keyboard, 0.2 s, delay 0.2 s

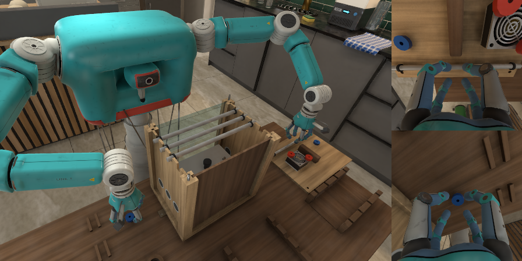R -155 635 330, 0 100 0, -77 0 64, 42, tips 0 -28 123, 27 0 123, 0 28 123, -27 0 123. L 474 618 689, -1 100 0, -19 -1 -98, 32, tips 0 23 123, 22 0 123, 0 -22 123, -22 0 123. Base. Camera 650, 5 66 75, 100 -7 0

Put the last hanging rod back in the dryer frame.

L> d1 f11 x1
